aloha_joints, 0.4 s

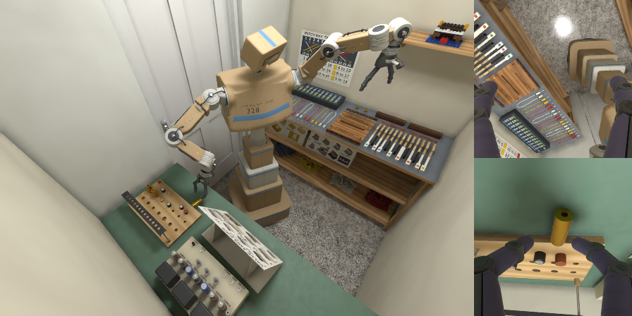R joints 60 63 -96 111 -78 -50 116, 287 -495 68, 17 -44 -88, 90 44 -4, 44, tips 0 -30 146, 0 30 147. L joints 149 2 147 45 -44 112 -162, 388 436 623, 0 0 -100, 0 -100 0, 126, tips 0 75 146, 0 -74 147. Torso joints 602. Base. Camera 1111 -429 1227, -65 15 -74, 31 95 -7
[2.594, 0.029, 2.562, 0.789, -0.775, 1.963, -2.826, 1.00, 0.000, 0.075, 0.146, 0.000, -0.074, 0.147, 1.045, 1.096, -1.678, 1.941, -1.368, -0.874, 2.030, 0.35, 0.000, -0.030, 0.146, 0.000, 0.030, 0.147, 0.602, 0.000, 0.000, 0.000]

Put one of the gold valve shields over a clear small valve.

[2.595, 0.029, 2.561, 0.790, -0.774, 1.964, -2.826, 1.00, 0.000, 0.075, 0.146, 0.000, -0.074, 0.147, 1.098, 1.048, -1.753, 1.887, -1.340, -0.878, 2.119, 0.34, 0.000, -0.031, 0.146, 0.000, 0.030, 0.147, 0.602, 0.000, 0.000, 0.000]
